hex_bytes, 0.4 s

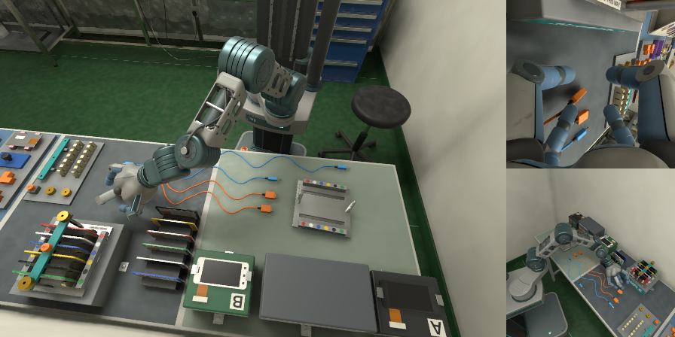R -388 630 316, -78 63 1, -43 -55 72, 61, tips 0 -40 157, 40 0 157, 0 40 158, -40 0 158. Base. Camera 689, 0 84 54, 100 0 0

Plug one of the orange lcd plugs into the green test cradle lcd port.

80082A7FD812814826A148008418017E68008008007E780281A800800800800800
